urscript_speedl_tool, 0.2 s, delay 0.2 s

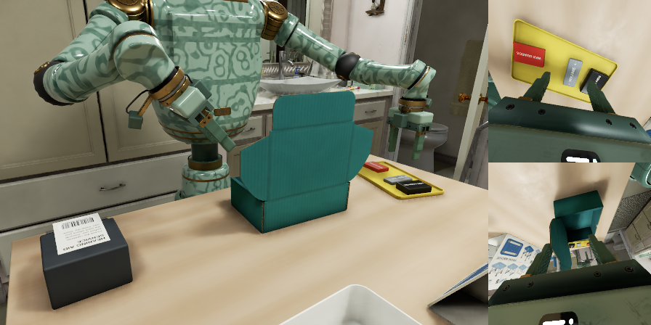R -49 162 605, 57 76 30, -47 0 88, 70. L 461 279 899, 0 100 1, 39 1 -92, 72. Base. Camera 372, 0 33 94, 100 0 0

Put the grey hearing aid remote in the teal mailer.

speedl(in_tool([0.003, -0.014, -0.001, 0.00, 0.00, 0.00]), a=5) # right
rq_move(92) # right
speedl(in_tool([0.001, -0.001, 0.009, -0.01, 0.02, 0.01]), a=5) # left
rq_move(89) # left
set_base([0.000, 0.000, 0.00])
